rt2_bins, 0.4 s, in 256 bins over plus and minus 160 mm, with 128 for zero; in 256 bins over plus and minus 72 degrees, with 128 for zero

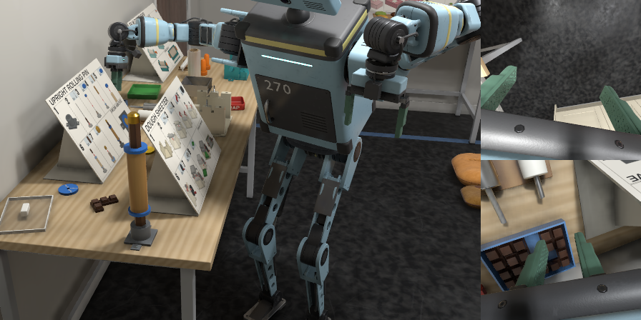R 155 -715 125, 26 12 -96, 87 40 29, 36. L 462 388 364, 0 0 -100, 0 100 0, 110. Base. Camera 1654 778 887, -76 -47 -45, -54 84 3

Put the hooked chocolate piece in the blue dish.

0 137 198 140 128 128 128 171 128 128 128 128 128 128 0 128 128 128
